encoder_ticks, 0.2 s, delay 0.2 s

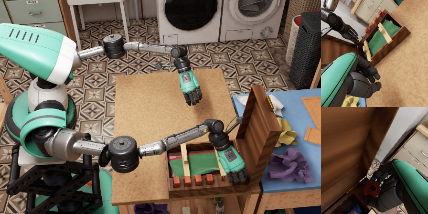R joints 109 37 -101 52 60 -79 99, 726 -402 96, 21 5 -98, 25 -97 0, 31, tips 15 23 124, 21 69 126, 4 69 125, -12 63 121, -28 65 110. L joints 103 17 -80 59 112 -66 -62, 643 -30 141, 24 -8 -97, 9 99 -6, 4, tips 15 -38 125, 21 -56 125, 4 -56 125, -12 -57 121, -27 -59 109. Torso joints 177. Base. Camera 333 -1077 1171, 12 71 -70, 98 -20 -4
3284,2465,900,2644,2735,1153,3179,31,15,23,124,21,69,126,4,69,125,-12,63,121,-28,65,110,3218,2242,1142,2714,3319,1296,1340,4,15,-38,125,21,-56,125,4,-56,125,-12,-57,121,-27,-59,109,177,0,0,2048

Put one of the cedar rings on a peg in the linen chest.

3279,2464,900,2643,2733,1157,3182,16,18,41,120,21,58,123,4,64,124,-12,63,121,-27,65,110,3218,2242,1142,2714,3319,1296,1340,4,15,-37,125,21,-57,125,4,-57,125,-12,-57,122,-27,-60,109,177,0,0,2048
